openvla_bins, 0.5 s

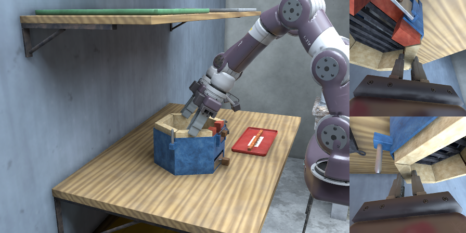R 40 -13 1290, -61 78 17, 9 29 -95, 22. L 56 44 1114, -50 84 21, 9 29 -95, 22. Base. Camera 513, -1 -96 -29

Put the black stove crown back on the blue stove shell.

141 109 126 129 128 128 109 139 111 126 129 129 129 109 128 128 128
